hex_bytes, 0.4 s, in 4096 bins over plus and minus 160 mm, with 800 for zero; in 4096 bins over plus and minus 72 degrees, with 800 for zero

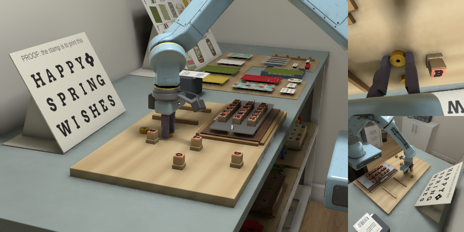R -10 431 1196, 0 100 0, -37 0 -93, 25. Camera 1287, 1 31 95, 100 -2 0

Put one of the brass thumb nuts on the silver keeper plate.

8137FE78D801800738BC1
